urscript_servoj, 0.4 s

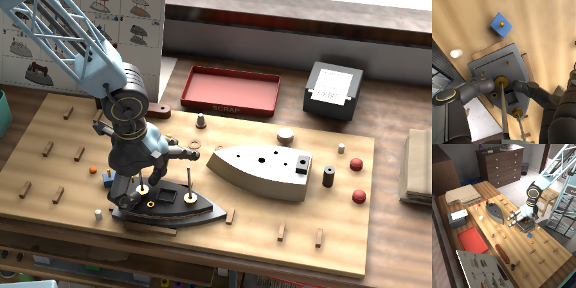R joints -3 39 -35 129 57 23 -36, 513 -236 54, 6 -6 -100, 73 -68 8, 31, tips 0 -30 158, 30 124 157, 0 25 160, -30 124 157. Torso joints 520. Base. Camera -401 -324 1088, 71 -5 -71, -8 -100 -2
servoj([-0.0543, 0.6732, -0.6073, 2.2556, 0.9985, 0.4036, -0.6253])
rq_move(203)
set_thumb([0.000, -0.030, 0.158])
set_index([0.030, 0.124, 0.157])
set_middle([0.000, 0.025, 0.160])
set_ring([-0.030, 0.124, 0.157])
set_torso([0.520])
set_base([0.000, 0.000, 0.0000])

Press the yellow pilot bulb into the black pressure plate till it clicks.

servoj([-0.1996, 0.5730, -0.7849, 2.2527, 0.8101, 0.5222, -0.4565])
rq_move(217)
set_thumb([0.000, -0.027, 0.157])
set_middle([0.000, 0.019, 0.159])
